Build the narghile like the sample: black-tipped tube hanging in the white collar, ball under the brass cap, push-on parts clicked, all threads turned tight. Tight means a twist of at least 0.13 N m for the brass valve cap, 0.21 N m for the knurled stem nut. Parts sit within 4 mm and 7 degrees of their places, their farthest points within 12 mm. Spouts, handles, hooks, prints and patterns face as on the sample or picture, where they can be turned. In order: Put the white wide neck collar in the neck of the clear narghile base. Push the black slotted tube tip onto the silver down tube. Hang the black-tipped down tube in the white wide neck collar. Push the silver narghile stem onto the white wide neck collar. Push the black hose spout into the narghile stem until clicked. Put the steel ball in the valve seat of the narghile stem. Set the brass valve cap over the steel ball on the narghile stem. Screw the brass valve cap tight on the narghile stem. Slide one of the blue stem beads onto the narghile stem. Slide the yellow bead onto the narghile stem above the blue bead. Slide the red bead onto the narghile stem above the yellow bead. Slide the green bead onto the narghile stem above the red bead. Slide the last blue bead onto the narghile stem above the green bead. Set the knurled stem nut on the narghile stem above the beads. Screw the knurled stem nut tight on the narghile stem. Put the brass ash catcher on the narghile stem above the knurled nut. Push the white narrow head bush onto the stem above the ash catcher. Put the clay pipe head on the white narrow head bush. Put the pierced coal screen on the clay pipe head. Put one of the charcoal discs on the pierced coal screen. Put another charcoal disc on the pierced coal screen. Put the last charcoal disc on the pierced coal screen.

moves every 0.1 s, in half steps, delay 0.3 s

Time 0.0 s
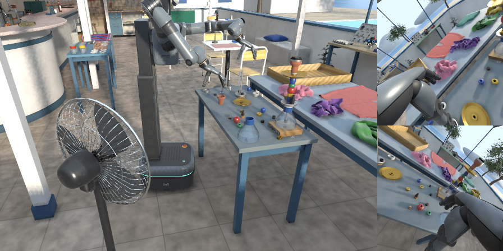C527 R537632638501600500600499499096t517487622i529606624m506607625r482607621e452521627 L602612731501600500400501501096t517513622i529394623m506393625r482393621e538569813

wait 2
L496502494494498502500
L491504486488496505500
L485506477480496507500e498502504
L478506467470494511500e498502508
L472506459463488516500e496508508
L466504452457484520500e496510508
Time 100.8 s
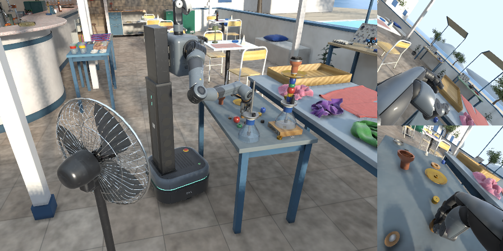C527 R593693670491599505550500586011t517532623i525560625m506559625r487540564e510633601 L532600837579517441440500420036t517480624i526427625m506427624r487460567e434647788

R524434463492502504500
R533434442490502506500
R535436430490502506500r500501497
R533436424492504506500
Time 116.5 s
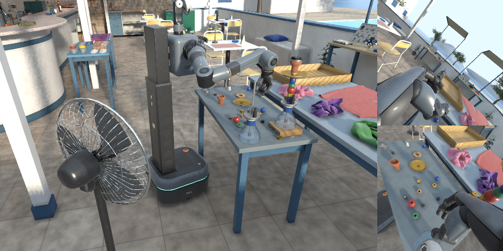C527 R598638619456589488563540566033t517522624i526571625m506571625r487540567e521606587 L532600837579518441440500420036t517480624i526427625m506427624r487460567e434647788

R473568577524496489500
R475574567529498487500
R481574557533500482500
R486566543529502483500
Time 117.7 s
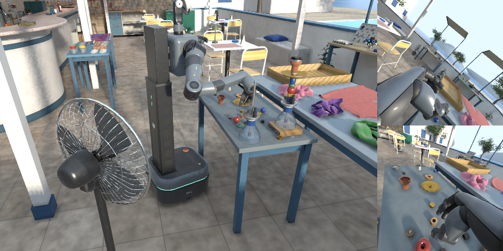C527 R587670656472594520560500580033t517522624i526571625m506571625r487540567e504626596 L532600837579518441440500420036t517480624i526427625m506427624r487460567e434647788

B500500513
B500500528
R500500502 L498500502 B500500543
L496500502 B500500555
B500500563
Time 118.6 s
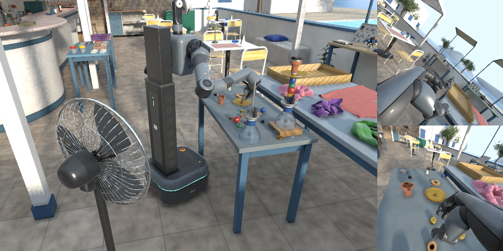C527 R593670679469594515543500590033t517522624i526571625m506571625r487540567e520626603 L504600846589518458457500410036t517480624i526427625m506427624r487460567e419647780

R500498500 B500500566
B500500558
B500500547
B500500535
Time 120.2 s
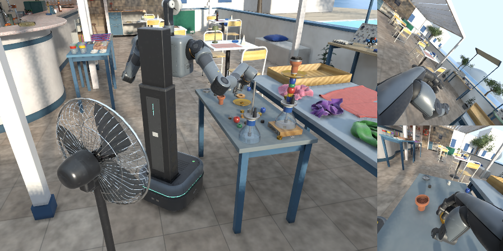C527 R583670707465594502509501600033t517522624i526571625m506571625r487540567e543626612 L441600833598518491491500400036t517480624i526427625m506427624r487460567e383647739

B432500499
B431500499
B431500499
B432500499
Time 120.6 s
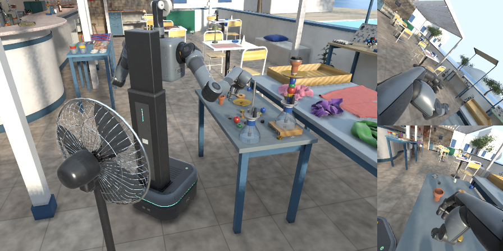C527 R567670680465594503509501600033t517522624i526571625m506571625r487540567e530626588 L425600806598518491491500400036t517480624i526427625m506427624r487460567e370647716

B434500499
B438500499
B443500499
B449500499
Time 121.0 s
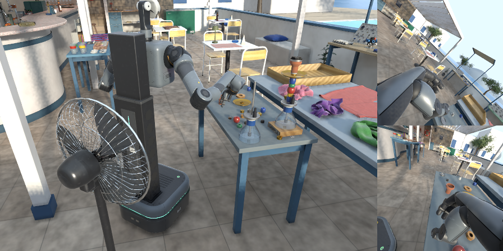C527 R552670654466594503509500600033t517522624i526571625m506571625r487540567e514626562 L410600779598518491491500400036t517480624i526427625m506427624r487460567e354647690

B455500499
B463500499
B470500499
B479500500
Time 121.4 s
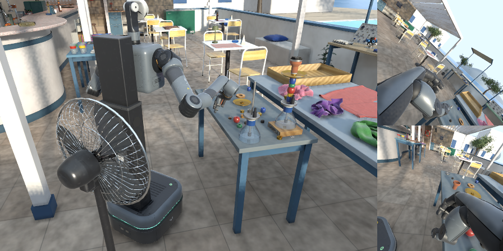C527 R540670632466594503509500600033t517522624i526571625m506571625r487540567e501626540 L398599758598517491491500400036t517480624i526427625m506427624r487460567e342647668

B488500500
B496500499
B499500494
B500500486
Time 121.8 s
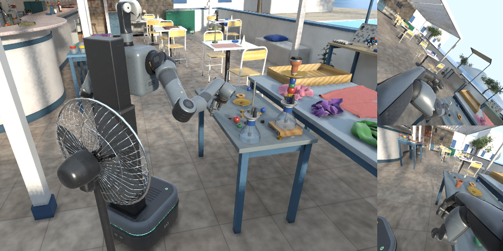C527 R534670622466594503510500600033t517522624i526571625m506571625r487540567e494626528 L393599748598517491490501400036t517480624i526427625m506427624r487460567e335647656

B500500476
R500498496 B500500466
L502498500 B500500458
R500500500500502500500 L504500500 B500500451
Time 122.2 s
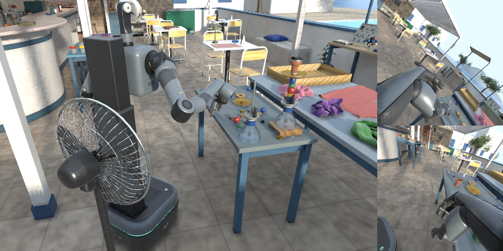C527 R534670618466594504512501599033t517522624i526571625m506571625r487540567e492626525 L397600749598518488488500401036t517480624i526427625m506427624r487460567e335647657

R500500500 B500500445
R500500498 B500500439
B500500433
L502500500 B500500427
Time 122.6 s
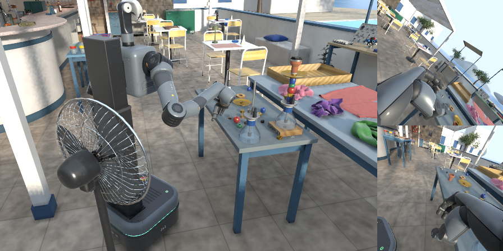C527 R536670604466594508524501597033t517522624i526571625m506571625r487540567e482626516 L414600749596518477477500403036t517480624i526427625m506427624r487460567e343647666

B500500423
B500500421
B500500419
R498500498 B500500418
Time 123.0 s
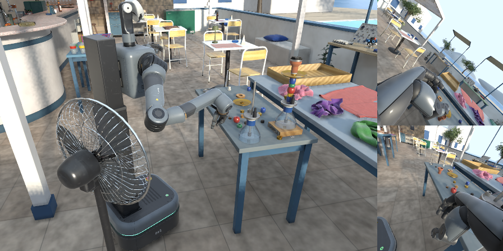C527 R534670576469594515546501589033t517522624i526571625m506571625r487540567e465626504 L449600745588518456455500411036t517480624i526427625m506427624r487460567e358647678

B500500418
R500500500 B500500420
B500500422
B500500425
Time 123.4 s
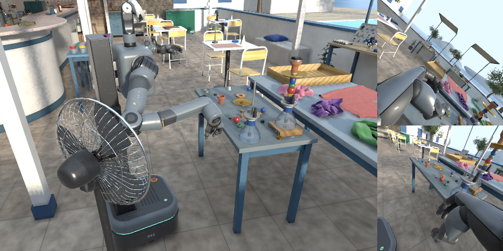C527 R525670546474594522566501575033t517522624i526571625m506571625r487540567e440626494 L484600731574518436435500424036t517480624i526427625m506427624r487460567e379647689

B500500430
B500500435
B500500441
B500500448
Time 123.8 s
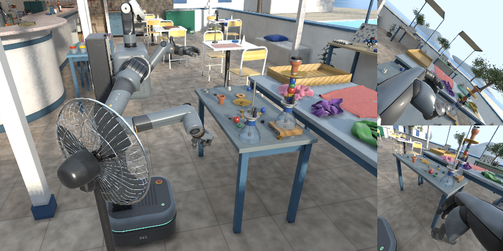C527 R512670524479594527580500560033t517522624i526571625m506571625r487540567e415626490 L510600714560518422420500440036t517480624i526427625m506427624r487460567e402647694

B500500456
R502500502 L498500502 B500500464
B500500471
B500500480
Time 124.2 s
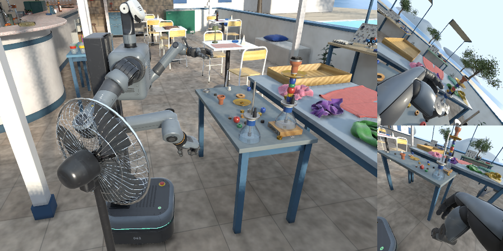C527 R495670506485594531590500543033t517522624i526571625m506571625r487540567e395626491 L531600692543518411410500457036t517480624i526427625m506427624r487460567e419647694

B500500489
L498500502
hold
R500500502
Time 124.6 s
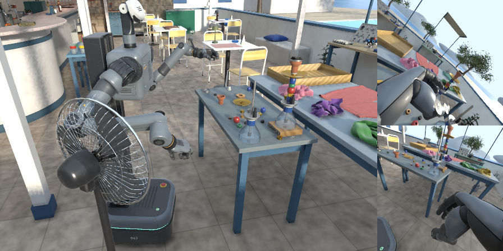C527 R488670499487594532594500535033t517522624i526571625m506571625r487540567e385626493 L538600682536518408407500464036t517480624i526427625m506427624r487460567e428647693

hold
hold
hold
Li500499500
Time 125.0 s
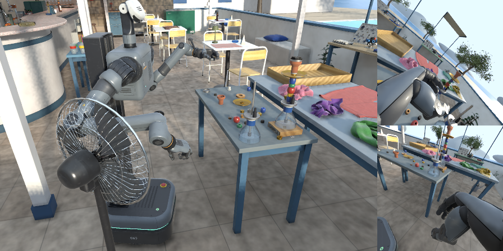C527 R488670500487594532594500535033t517522624i526571625m506571625r487540567e385626493 L538600682535518408407500464036t517480624i526427625m506427624r487460567e429647693

Lt500507501i501491502m500509495
Lt500518502i502480502m500523480
Lt500528499i503473499m500526465
Lt500527497i502477497m500519460
Lm500508474
Lm500502485
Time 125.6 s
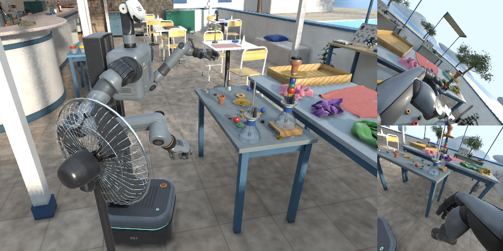C527 R488670500487594532594500535033t517522624i526571625m506571625r487540567e385626493 L538600682535518408407500464046t517491625i527413627m506443613r487460567e429647693

Lm500501493
Li500499500
L502506500502500502500t500496501i499509501
L504518498506500504500t500490502i499515501
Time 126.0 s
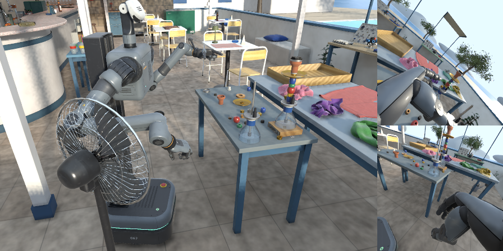C527 R488670500487594532594500535033t517522624i526571625m506571625r487540567e385626493 L538600682535518408407500464070t517512622i529395624m506456579r487460567e429647693

L508534498514498505500t500489502i499511501
L512552495522498509500t500488500i499509496
L518566493529498513500t500489496i499510489
L522574493531496517500t500490491i499513484
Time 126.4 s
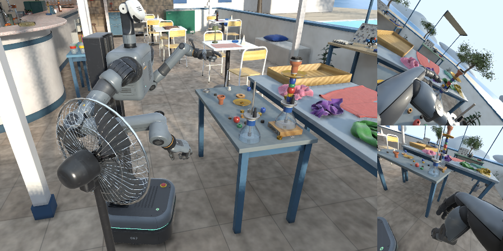C527 R488670500487594532594500535033t517522624i526571625m506571625r487540567e385626493 L538603682535521409407500464059t517507623i528407625m506456575r487460567e428647693

L522578493531496517500t500488485i499511487
L524580493533496515500t500489487i499510494
L526578491533496515500t500489492i499511499
L526578489533496517500t500490497i499512500
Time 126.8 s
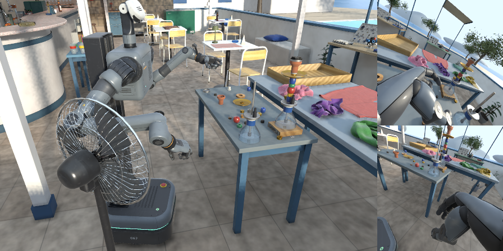C527 R488670500487594532594500535033t517522624i526571625m506571625r487540567e385626493 L542618681534544417408498462037t517492618i527421612m506456575r487460567e426645696

L526578489533496517500t500489499i499505500
L528576489533498515500t500490500i499505500
L530576489533498515500t500493500i500503500
L529578487533496517500t500502499i499506498m500500499r500500499
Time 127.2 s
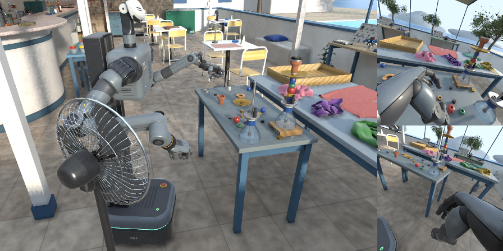C527 R488670500487594532594500535033t517522624i526571625m506571625r487540567e385626493 L548637679529567431409497459017t517479608i526434609m506456575r487460567e427642699

L529578485533496517500t500505500i500501500m500499500r500501500
L529578485533496515500t500499500r500501500
L529578483533496515500t500497500m500500501r500500501
L531578481533496515500t500496500r500499500
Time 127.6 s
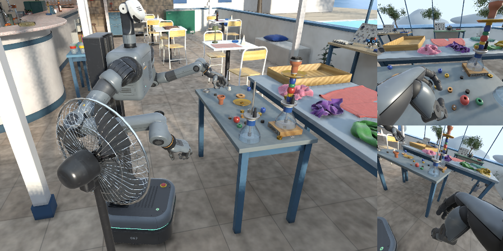C527 R488670500487594532594500535033t517522624i526571625m506571625r487540567e385626493 L554654677521584451410497456009t517473608i525439608m506456575r487460566e434642700

L531576477531496515500t501496498i500505497m500500499r500499499
L531576475531496515500t500499500i500500499m500500499r500499500
L529572475531498515500t500499500i500499500r500501500
L523562475527498513500r500500501
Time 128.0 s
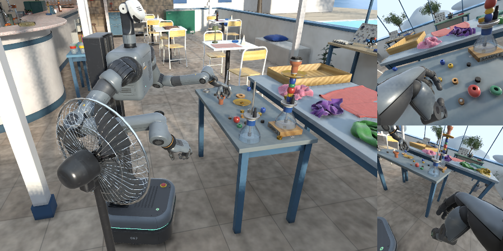C527 R488670500487594532594500535033t517522624i526571625m506571625r487540567e385626493 L561672674512596474412498453008t517471608i525437609m506456575r487460567e444643697

L517548477520498509500i500499501m500500501
L509532486514498505500
L506518492508500504500
hold
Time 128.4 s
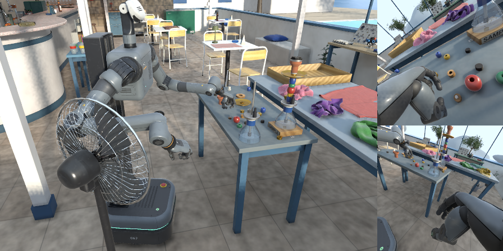C527 R488670500487594532594501535033t517522624i526571625m506571625r487540567e385626493 L566687669502600495413499451007t517470608i525437609m506456574r487460567e456645690

L500502500500500500500
hold
hold
hold
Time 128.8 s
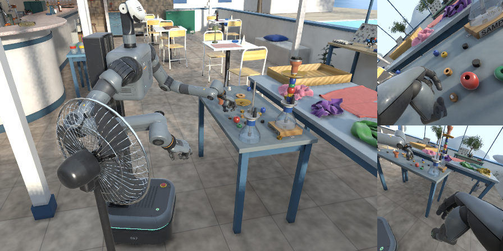C527 R488670500487594532594501535033t517522624i526571625m506571625r487540567e385626493 L567690668500600500413500451007t517470608i525437609m506456575r487459567e460645687

L504512492
L505524486
L507528486
L508524490
L504522492
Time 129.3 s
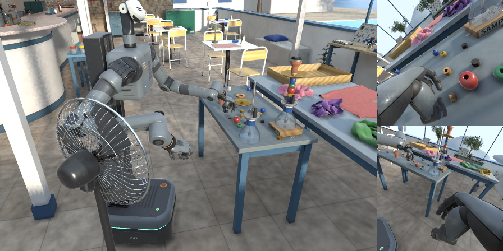C527 R488670500487594532594500535033t517522624i526571625m506571625r487540567e385626493 L567692666500600500413500451007t517470608i525437609m506456575r487459567e460645687

L502520496
L500518500
L500514500
hold
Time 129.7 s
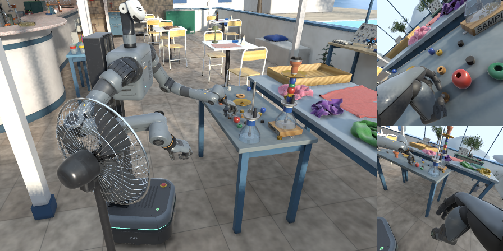C527 R488670500487594532594500535033t517522624i526571625m506571625r487540567e385626493 L569698664500600500413500451007t517470608i525437609m506456575r487459567e461646684

hold
hold
Lt500496501i500505500
hold
Li500505500
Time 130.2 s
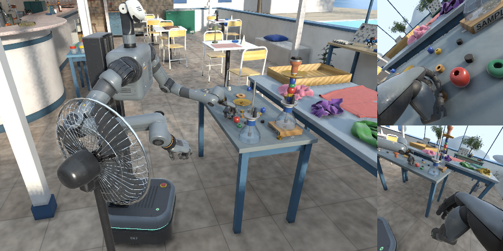C527 R488670500487594532594500535033t517522624i526571625m506571625r487540567e385626493 L569700664500600500413500451006t517470607i525437609m506456575r487459567e461647683

Lt500497500i500500499
Lt500502500i500502499
Lt501499499i500504498m500500499r500500498
Lt501498498i500507497m500500497r500500497
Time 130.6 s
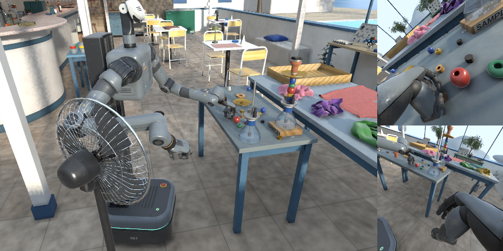C527 R488670500487594532594500535033t517522624i526571625m506571625r487540567e385626493 L569699664500600500413500451003t517467608i525440610m506456575r487459567e461647683

L498504500
Lm500500497r500500497
Lt500498500m500500497r500500497
Lm500500497r500500497
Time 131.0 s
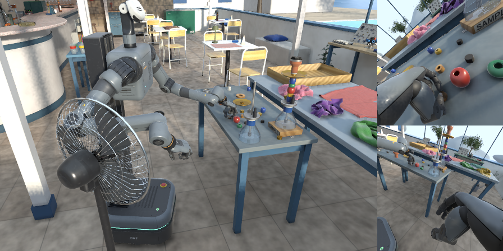C527 R488670500487594532594501535033t517522624i526571625m506571625r487540567e385626493 L569700664500600500413500451002t517466607i525440609m506456573r487459565e461647683

Lm500500497r500500497
Lm500500497r500500497
Lm500500497
Lm500500497r500499497
